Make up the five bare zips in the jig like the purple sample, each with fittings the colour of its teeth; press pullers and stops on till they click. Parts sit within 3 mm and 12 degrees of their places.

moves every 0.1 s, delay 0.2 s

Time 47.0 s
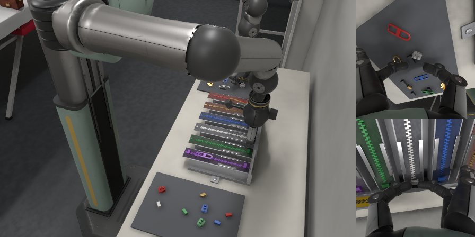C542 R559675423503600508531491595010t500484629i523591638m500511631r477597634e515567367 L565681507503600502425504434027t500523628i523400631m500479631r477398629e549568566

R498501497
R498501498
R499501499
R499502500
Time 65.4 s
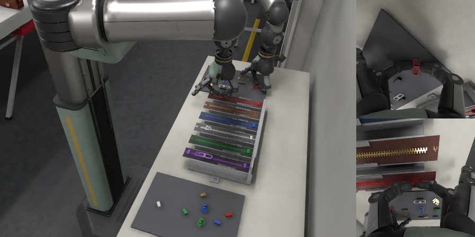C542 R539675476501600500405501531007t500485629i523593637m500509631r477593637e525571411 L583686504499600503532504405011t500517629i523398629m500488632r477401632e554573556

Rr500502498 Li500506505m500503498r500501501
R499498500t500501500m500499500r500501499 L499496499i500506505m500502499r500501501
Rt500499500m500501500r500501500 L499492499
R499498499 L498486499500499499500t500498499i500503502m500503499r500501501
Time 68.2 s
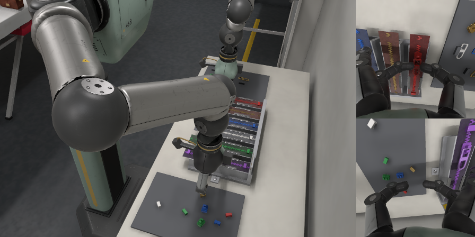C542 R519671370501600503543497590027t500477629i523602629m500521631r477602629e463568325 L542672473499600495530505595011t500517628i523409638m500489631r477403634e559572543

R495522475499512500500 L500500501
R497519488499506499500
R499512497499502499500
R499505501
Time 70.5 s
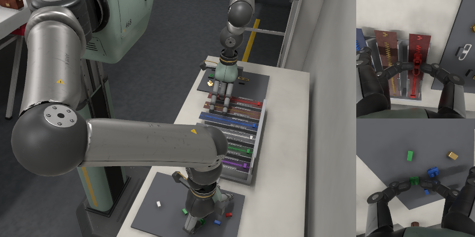C542 R516684354502600503563496578016t500482629i523602629m500515631r477602629e458574323 L543675473499600495531505595011t500517628i523409638m500489631r477403634e559574542

Rt500504500m500495500
Rt500500499m500499499
Rt500501498i500498502m500497498r500498502 L499500501
Ri500495504r500495504 Lt500498500m500502500
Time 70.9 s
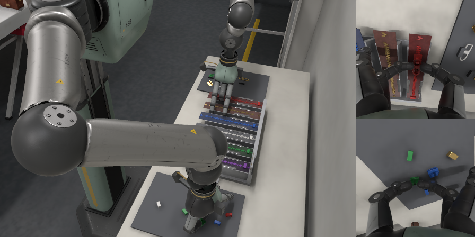C542 R516684354503600503563496578008t500485630i523602629m500510631r477602629e458574323 L543676473499600495531505595011t500517628i523409638m500489631r477403634e559575542

R499496501t500502498i500494505m500496498r500494505 Lt500499500m500501500
R499492501t500502499i500494505m500497499r500494505 L499499501t500501500m500499500
R499486502500499500500i500494504r500494504
R499479505500496500500i500494504r500494504 L499497501t500502500m500498500
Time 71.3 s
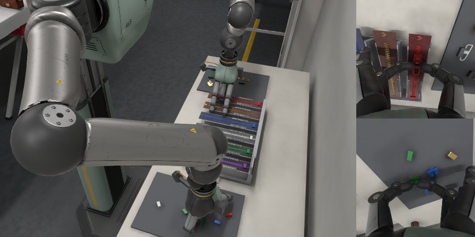C542 R516683354503600503563496578007t500485628i523598633m500509630r477598633e457574323 L543676473499600495531505595011t500517629i523409638m500489631r477403634e559575542

R497472516500488500500e503487500 L499494501t500503500i500496497m500495500r500498498e500499501
R495470528500479500500 L499490501t500506500i500492495m500491500r500496497e500494501
R494477540499470500500 L499485502499499500500i500491494m500492500r500496496e500488504
R493486548499463500500 L499479505499497500500t500503500i500493494m500494500
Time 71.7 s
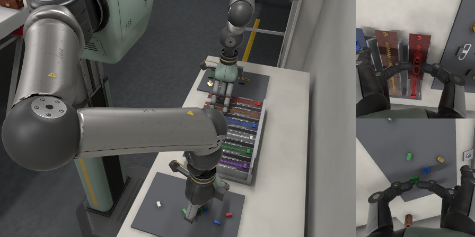C542 R516674359502600503552496585007t500485629i523592637m500509630r477592637e456570323 L543674473499600495531505595016t500520629i523408637m500486631r477404635e559574543

R492494551500460501500 L497473514500490500500e495479512
R493496551500460501500 L494469524501482500500i500497497r500497498e492470521
R492499552500460500500 L490476536501474500500r500497498e486481532
R491500553500459500500 L487486545501467500500i500496496r500496497e481494543
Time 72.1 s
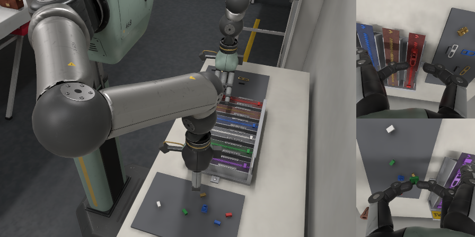C542 R512668382500600503491497600007t500485629i523591637m500509630r477591637e470567327 L542662479500600495516505599027t500523628i523402633m500479631r477403634e557564549

R491500553500459500500 L487499549501464500500i500496496r500496496e477504546
R492499552500460500500 L488510547501465501500e475511545
R493501549500462500500 L490525539501472501500i500496496e479519533
R493503547500462500500 L492537530501478500500e484522524
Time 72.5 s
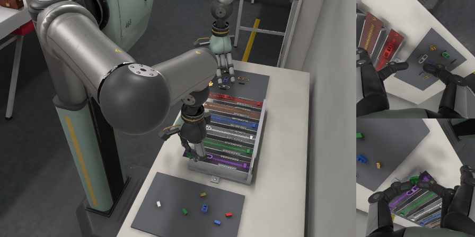C542 R509669402498600503441497580007t500485629i523591637m500509630r477591637e486566335 L537660496502600496471505596027t500523628i523401633m500479631r477400631e550563564

R494507537500469500500 L495538517501487500500e491525511
R495510528500477500500 L497532507500494500500
R496511516501486500500 L497522501i500496496
R497509507501494500500 L498513499
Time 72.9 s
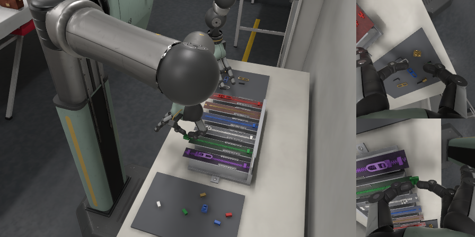C542 R506671422497600501407497536007t500485629i523591637m500509630r477591637e507569355 L535677508502600497444503583027t500523628i523402633m500479631r477398629e542575576

R498505502500498500500 L498505499
L499500499
Li500496496
hold
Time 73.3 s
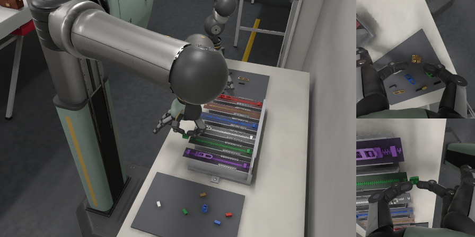C542 R506674424496600501405496530007t500485629i523591637m500509630r477591637e509571357 L534681508502600497444503583027t500523628i523402633m500479631r477398629e542577576

hold
hold
R498500498 L499499498i500496496
R498500497
L498499498
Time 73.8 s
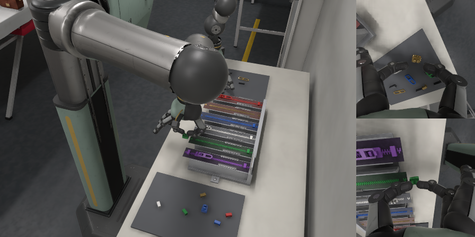C542 R506674424496600501405496531007t500485629i523591637m500509630r477591637e509571357 L534681508502600497444504583027t500523628i523402633m500479631r477398629e542577576

L498499499
Li500496496
hold
R499500500500500499500
R500501500
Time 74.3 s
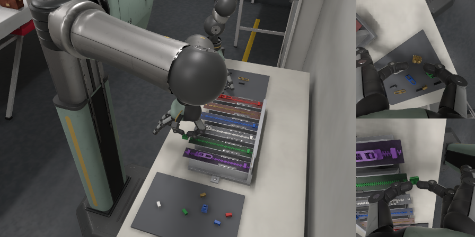C542 R506674424496600501405496531007t500485629i523591637m500509630r477591637e509571357 L534680507502600497444504583027t500523628i523403634m500479631r477398629e542577575

R501502499500500499500
R502501499 Li500496497
R502500499500500499500
R502499499
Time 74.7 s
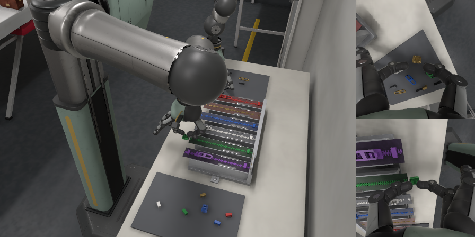C542 R506675424497600501405497531007t500485629i523591637m500509630r477591637e509571357 L534680507502600497444504583027t500523628i523403634m500479631r477398629e542577575

R502499498 Li500496496
Rt500502500m500496498
R501499499 Li500496497
R502500499 Li500497498
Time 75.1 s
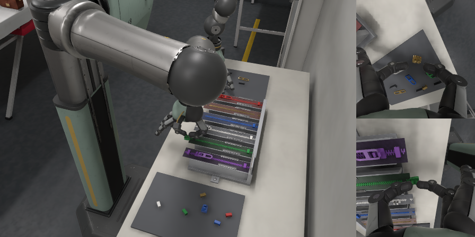C542 R507675423498600501405498531007t500485629i523591637m500509630r477591637e508571356 L534680507502600497444504583027t500523628i523400632m500479631r477398629e542577575

R503500499 Li500496497
R499499500 Li500499499
hold
hold
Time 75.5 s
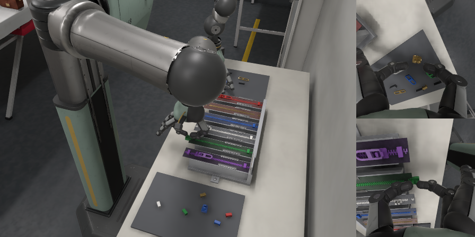C542 R509675423498600501405498531006t500485629i523591637m500509630r477591637e508571356 L534680507502600497444504583027t500523628i523398630m500479631r477398629e542577575

R498500499
hold
hold
R497500501
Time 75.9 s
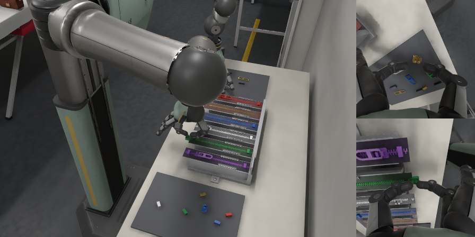C542 R508675423498600501405498531006t500485630i523591637m500509630r477591637e508571356 L534680507502600497444504583027t500523628i523398629m500479631r477398629e542577575

R494500501
R492500502
R492499502
hold
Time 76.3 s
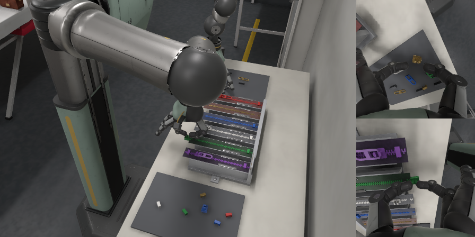C542 R507675423498600501405498531006t500485630i523591637m500509630r477591637e509572357 L534680507502600497444504583027t500523628i523398629m500479631r477398629e542577575

hold
hold
R499499499499500498500
R500499499498500495500
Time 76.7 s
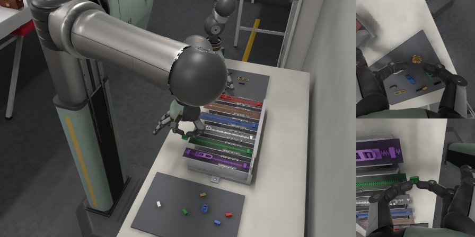C542 R505675424498600501405498531006t500485630i523591637m500509630r477591637e509572357 L534680507502600497444504583027t500523628i523398629m500479631r477398629e542577575

R502499499498500495500
R502499499
R502499499
R501499498
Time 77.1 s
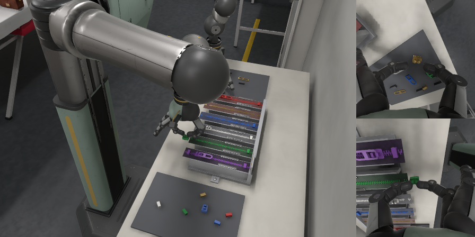C542 R506675424503600499405503531006t500485630i523591637m500509630r477591637e510572359 L534680507502600497444504583027t500523628i523398629m500479631r477398629e542577575

R501499498
R501500499
R502500499
R502500499
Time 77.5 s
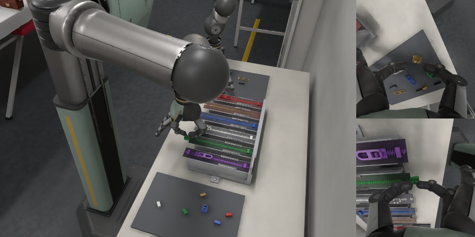C542 R507675423503600498405504531006t500485630i523591637m500509630r477591637e510571358 L534680507502600497444504583027t500523628i523398629m500479631r477398629e542577575

R502499499
R502500498
R502500498
Rt500502498m500497499
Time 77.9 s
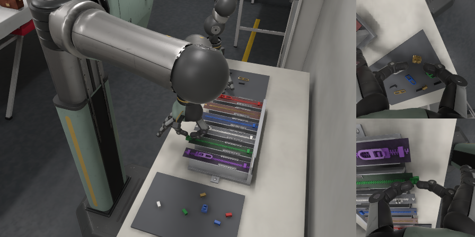C542 R509675423503600498405504531006t500485630i523591637m500509630r477591637e509571358 L534680507502600497444504583027t500523628i523398629m500479631r477398629e542577575

hold
hold
R502500499
R505501498
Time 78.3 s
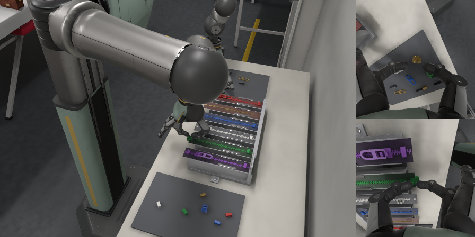C542 R510675422503600498405504531006t500485629i523591637m500509631r477591637e509571358 L534680507502600497444504583027t500523628i523398629m500479631r477398629e542577575

R510501496
R514500494
R516500493
R516499494
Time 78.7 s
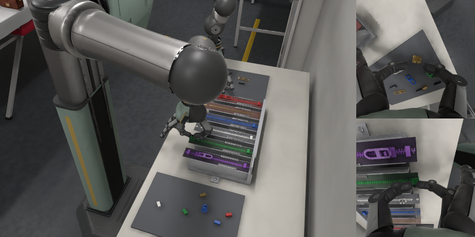C542 R512675422504600498405504531007t500485629i523591637m500509630r477591637e509571357 L534680507502600497444504583027t500523628i523398629m500479631r477398629e542577575

R511499496
R507499497
hold
R500499499
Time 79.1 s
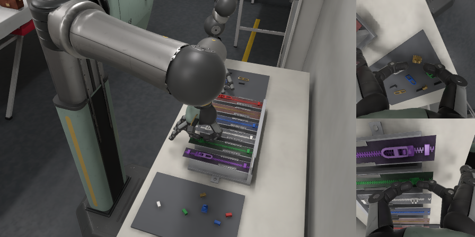C542 R519675420503600498405504531007t500485629i523591637m500509631r477591637e508570356 L534680507502600497444504583027t500523628i523398629m500479631r477398629e542577575

hold
hold
L499502499500494500500
L498504499500490500500t500498500m500502500
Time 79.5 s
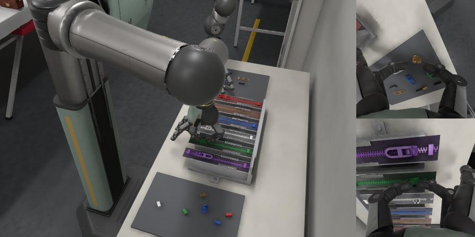C542 R520675419503600498405504531006t500485629i523591637m500509631r477591637e508570355 L534680507502600497444504583027t500523628i523398629m500479631r477398629e542577575

L498505499500493500500t500495500m500505500
L499504499m500505500
L499503500m500505500
Lt500497501m500505500
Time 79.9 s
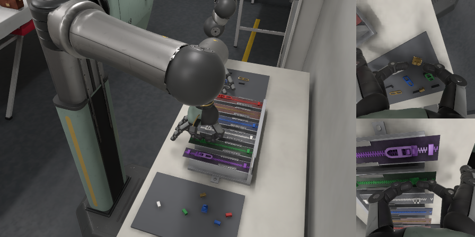C542 R520675419503600498405504531006t500485629i523591637m500509631r477591637e508570355 L534682507502600497436504577022t500521628i523398629m500481631r477398629e542578575

L498500500t500497500m500505500
Lt500497500m500505500
Lt500496500m500505500
Lt500496500m500505500
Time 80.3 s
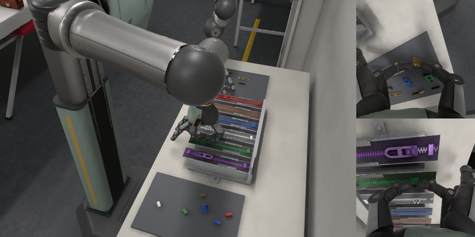C542 R520675419503600498405504531006t500485629i523591637m500509631r477591637e508570355 L534683507502600497437504577014t500518629i523398629m500486631r477398629e542578575

Lt500496500m500505500
Lt500500499m500502499
Rt500502499m500498498 Lt500499498i500503502m500503497r500503503
R499499500t500501500m500499500 L499497500i500505504r500504504
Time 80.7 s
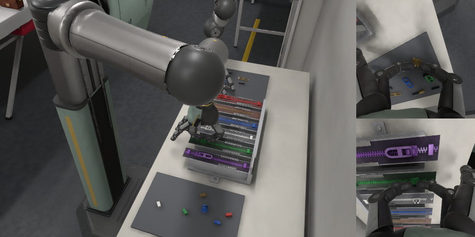C542 R520675419503600498405504531006t500485629i523591637m500509631r477591637e508570355 L534683507502600497437504577007t500515630i523398629m500490632r477398629e542578575

R499498500t500499500m500501500 L499492500t500497499i500506505m500504498r500506505
L499485499i500505504r500506505
R499497499t500498500m500502500 L498478498500503500500i500506504r500504503
R499494499t500496500i500505497m500506500r500505497 L497467494500511500500i500505503r500504503
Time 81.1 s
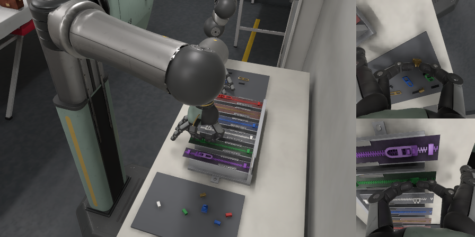C542 R520675419503600498405504531007t500485629i523591637m500509631r477591637e508570355 L534682507502600497437504577007t500515629i523402633m500491630r477401632e542578575

R499493499t500493500i500508494m500509500r500508494 L496461490501517499500
R499495499501499500500t500492501i500508494m500510500r500508494 L497472490501515499500e510483488
R498497497501498500500t500495500i500506495r500506495 L497488493501511500500
R498498497500498500500t500498500i500504497r500504497 L497495494500509501500
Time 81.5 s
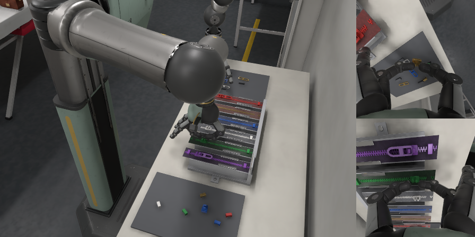C542 R520673419504600498405504531015t500481629i523596635m500514631r477595635e507569355 L533669505502600496449504586006t500515629i523408637m500491631r477406636e543572574

R499498498500498500500i500503498r500503498 L497496494500509501500e504503495
R499498498500498500500 L497495494500509500500i500501501r500501501e500523499
R499499497500498500500 L498495495500508500500e497534501
R498499497500498500500 L499496497500507500500e498521500
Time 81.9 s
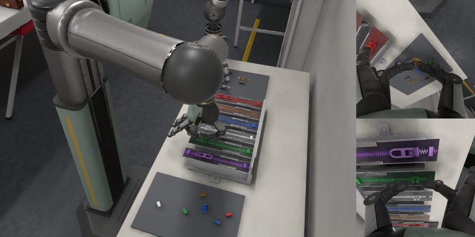C542 R520672418503600499404504528027t500477629i523602629m500521631r477602629e506568354 L532665502501600497463504593006t500515629i523409637m500491631r477407637e545569571

R498498497500498500500i500501499 L499497497500506500500r500498499
R499498497500498500500r500501499
R499498497500498500500e499495499 L499499498r500497498
R499498497500498500500 L499499499
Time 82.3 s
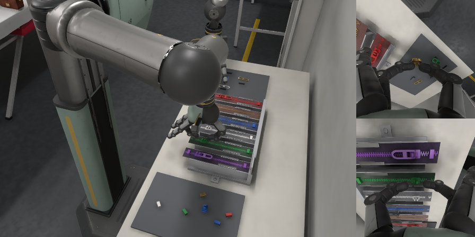C542 R520671417503600499403503525027t500477629i523601630m500521631r477602630e505568353 L532663500500600496473504596006t500515629i523409638m500491631r477407637e544578572

Ri500502498
R499499499500499500500
hold
L499499500500501500500
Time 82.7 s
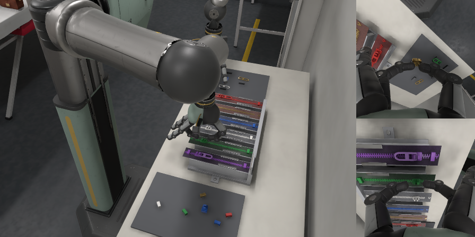C542 R520671416503600499403503522027t500477629i523601631m500521631r477601630e505566352 L532663500501600496474504596006t500515629i523409638m500491631r477405635e545578571

R498500500
hold
R499499498500498500500 L498499498500502500500
R499499493500494500500 L497499495500506500500e506494491
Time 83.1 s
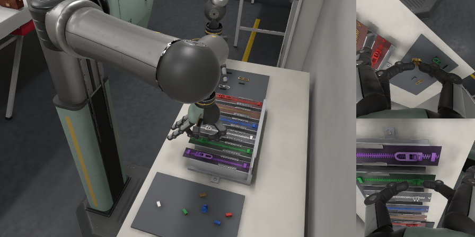C542 R520671416503600499402503522027t500477629i523601631m500521631r477601630e505566352 L532663500500600496475504597006t500515629i523409638m500491631r477404635e545578572

R498499485500488500500 L496500491500514499500e511486484
R498498475500481500500 L494500486500523500500e515481477
R498498466500474501500 L492499481501531500500e520477469
R498499459500468502500 L492499477500538500500e519472461
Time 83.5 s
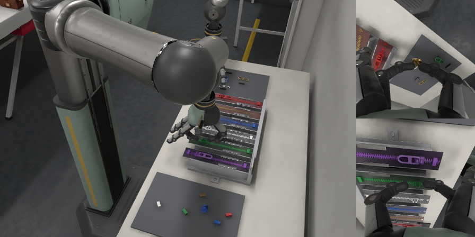C542 R520671413503600499401503512027t500477629i523601631m500521631r477601630e502566349 L532663498500600496485504599006t500515629i523409638m500491631r477404635e547575568

R498500455500464501500 L492499475500542500500e518476460
R497500455499463501500 L491499476500543500500e514488462
R498498457499463501500 L490499476500543500500
R498500458499464501500 L490501478500542500500
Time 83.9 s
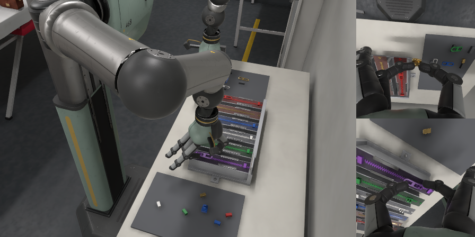C542 R519671396501600501406501466027t500477629i523601631m500521631r477601630e489563338 L528663489499600498540503592006t500515629i523409638m500491631r477404635e555565553

R498503458498464501500e472505484 L491501477499542500500
R498508459498465501500e476510487 L492503477499542501500
R498514464498469501500e483511491 L492505476500543500500
R499519474498478500500e489517494 L492508477500541500500
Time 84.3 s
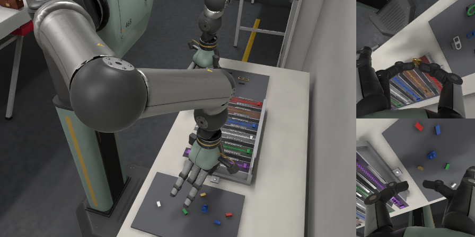C542 R519672374499600499443498418027t500477629i523601631m500521631r477601630e474563329 L524664477498600498591503541006t500515629i523409638m500491631r477404635e561564534

R499520484499486500500 L492512480499537500500
R499515494499493500500 L494515485499530500500
R500507500 L496515492499520500500
R499502502 L498513497500510500500
